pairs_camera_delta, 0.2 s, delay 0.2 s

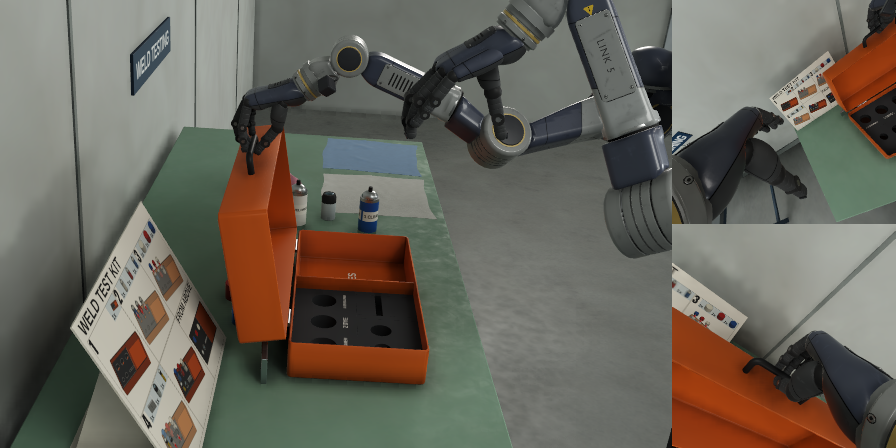R -151 -141 1537, -33 86 38, -94 -30 -14, 7, tips 15 35 124, 21 56 126, 3 57 125, -13 56 122, -28 52 109. L 154 -123 1103, -7 91 40, 100 6 3, 96, tips 15 12 123, 21 -106 124, 4 -106 125, -13 -107 122, -28 -104 102. Base. Camera 837, 7 -91 -40

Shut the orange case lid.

R: position x=+26 y=-3 z=-1 rotation rx=-0.1 ry=-0.6 rz=+1.3 grip=-7 thumb thumb_x=+2 thumb_y=+20 thumb_z=-8 index index_x=-1 index_y=-12 index_z=-4 middle middle_x=+1 middle_y=-7 middle_z=-3 ring ring_x=+1 ring_y=-3 ring_z=-1 little little_x=+0 little_y=+0 little_z=+0 | L: position x=+0 y=+0 z=+0 rotation rx=-0.1 ry=+0.0 rz=+0.1 | base forward=+0 left=+0 turn_left=+0.0
